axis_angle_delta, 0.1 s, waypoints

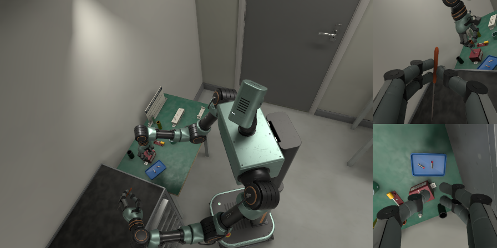R 546 -265 221, 10 0 -99, 81 57 9, 14, tips 0 -16 146, 12 15 147, -12 15 147. L 615 41 427, 22 -95 -21, -71 0 -71, 0, tips 0 10 145, 12 -8 146, -12 -8 146. Base. Camera 293 512 1533, -1 -58 -81, -98 18 -12

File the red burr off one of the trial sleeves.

right position: 0.6 0.1 -2.5; rotation: -0.31 -0.18 0.93 0.7; gripper: 0.6; thumb: 0.0 0.6 -0.2; index: 0.0 -0.4 -0.1; middle: 0.0 -0.4 -0.1
left position: 0.0 -0.1 0.0; rotation: 0.42 0.89 0.20 0.7; gripper: 0.0; thumb: 0.0 -1.4 -0.7; index: 0.0 1.1 -0.5; middle: 0.0 1.1 -0.5
base: 0.0 0.0 0.0
